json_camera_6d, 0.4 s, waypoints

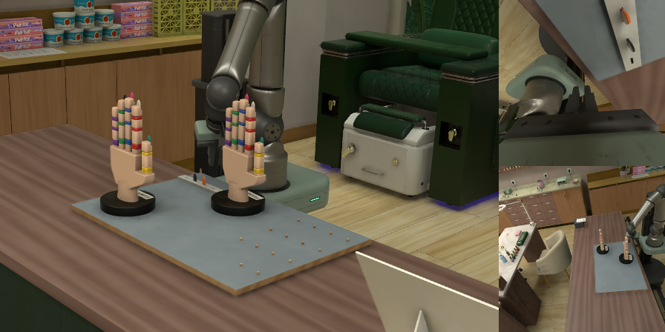R -85 -15 2084, -11 69 71, -97 9 -23, 10. Base. Camera 670, 3 -95 -30
{"arm": {"position": [-0.085, -0.015, 2.084], "rotation": [0.223, 0.717, -0.660, -0.969, 0.087, -0.233], "gripper": 0.010}, "base": [0.000, 0.000, 0.000]}

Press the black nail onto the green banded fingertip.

{"arm": {"position": [-0.085, -0.010, 2.085], "rotation": [0.211, 0.718, -0.663, -0.972, 0.081, -0.222], "gripper": 0.010}, "base": [0.000, 0.000, 0.000]}
